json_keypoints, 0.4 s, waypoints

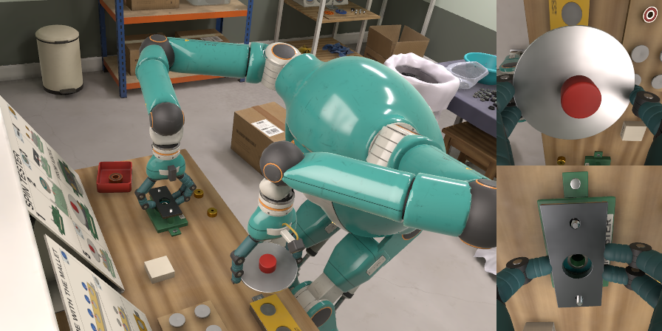R 483 -72 32, 1 0 -100, -100 -2 -1, 43, tips 0 -32 130, 12 28 130, -12 28 130. L 414 273 128, 0 0 -100, 100 0 0, 93, tips 0 58 146, 12 -54 147, -12 -51 147. Base. Camera 804 803 797, -43 -70 -56, -88 46 10
{"right": {"points": [482.1, -71.9, 152.3, 514.8, -71.1, 32.6, 451.6, -72.4, 32.1], "thumb": [0.0, -32.2, 130.3], "index": [11.5, 28.4, 130.0], "middle": [-11.5, 27.8, 130.2]}, "left": {"points": [414.2, 272.8, 247.6, 470.9, 273.1, 127.6, 357.7, 273.5, 127.5], "thumb": [0.0, 58.1, 145.6], "index": [11.5, -53.7, 147.2], "middle": [-11.5, -50.7, 147.1]}, "base": [0.0, 0.0, 0.000]}

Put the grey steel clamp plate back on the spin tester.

{"right": {"points": [482.2, -72.1, 146.7, 507.5, -71.3, 27.0, 459.2, -72.3, 26.5], "thumb": [0.0, -24.0, 127.3], "index": [11.5, 23.1, 128.2], "middle": [-11.5, 20.2, 127.6]}, "left": {"points": [413.9, 272.9, 248.1, 463.0, 273.3, 128.1, 365.1, 273.6, 128.0], "thumb": [0.0, 41.9, 146.1], "index": [11.5, -40.9, 148.2], "middle": [-11.5, -44.2, 147.6]}}
